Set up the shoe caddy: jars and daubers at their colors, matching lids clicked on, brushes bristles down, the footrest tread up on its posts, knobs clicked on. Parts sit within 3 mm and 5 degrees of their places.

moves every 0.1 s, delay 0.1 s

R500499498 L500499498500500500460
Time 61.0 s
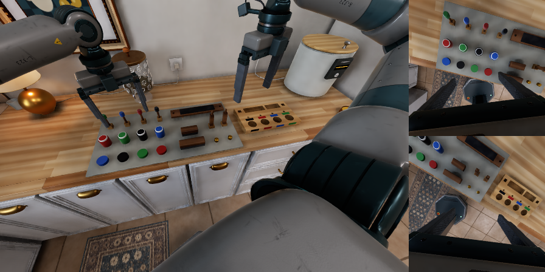C550 R539572356500600500581500558128e620527341 L431592349500600500581500558128e381535280 E464550

L498501499500498500460
L496504500500496500460
L491509503500491500474
L487514505500486500500
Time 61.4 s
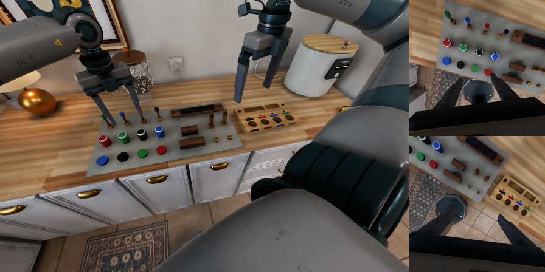C550 R539572356500600499581500558128e620527341 L430593349500600500580500560067e380535280 E464550

L482519508500481500500
L479523509501477500500
L476526510501475500500
L475527511501474500500
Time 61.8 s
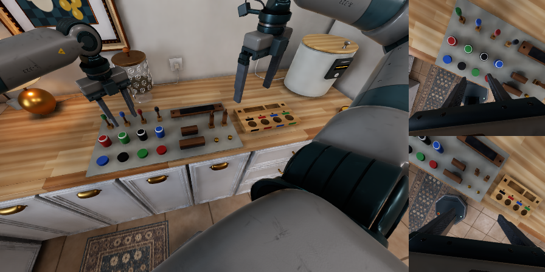C550 R539573356500600499581500558128e620527341 L425599352500600500566500575062e380538280 E464550

L475527511500474500500
L476527511500474500500
L476527511500474501500
L476527511501474501500
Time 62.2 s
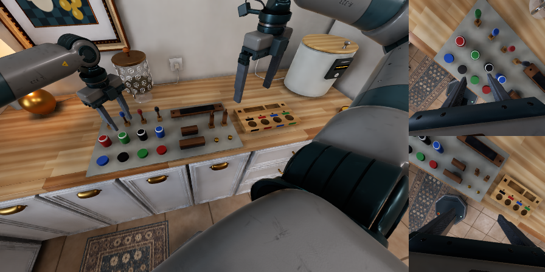C550 R539572356500600499581500558128e620527341 L417608356500600499542500591062e379543280 E464550

L476528511501473501500
L475529511501473500500
L476530511501474500500
L478531510501476500500
